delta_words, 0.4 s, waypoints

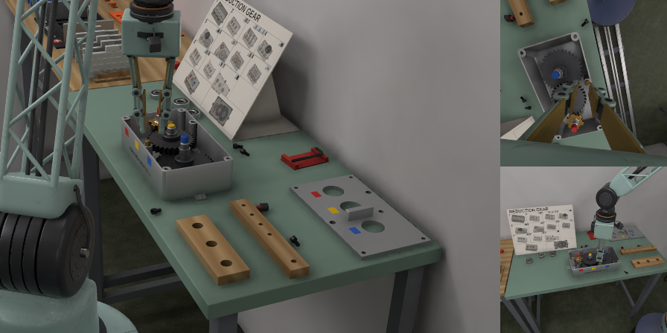R -176 737 1609, 0 100 0, -100 0 -4, 26. Base. Camera 869, 2 46 89, 100 -5 0

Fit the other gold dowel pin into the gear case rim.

R right 29 up 12 away 26 ccw 25 B500500500
